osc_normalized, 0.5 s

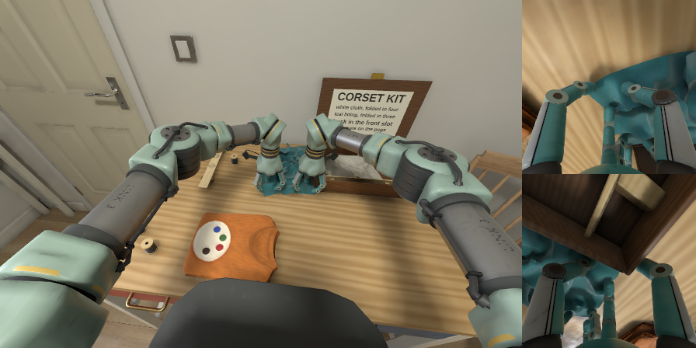R 631 -105 22, 0 0 -100, -100 1 0, 42, tips 0 -29 147, 26 15 147, -25 15 147. L 620 38 22, 0 0 -100, 98 21 0, 42, tips 0 29 147, 25 -15 147, -25 -14 147. Base. Camera 111 9 553, 73 8 -68, 11 -99 0

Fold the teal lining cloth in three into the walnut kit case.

[-0.001, 0.001, -0.048, 0.000, 0.000, 0.000, 0.40, 0.000, 0.000, 0.000, 0.000, 0.000, 0.000, 0.000, 0.000, 0.000, -0.005, 0.000, -0.042, 0.000, 0.000, 0.000, 0.41, 0.000, 0.000, 0.000, 0.000, 0.000, 0.000, 0.000, 0.000, 0.000, 0.000, 0.000, 0.000]
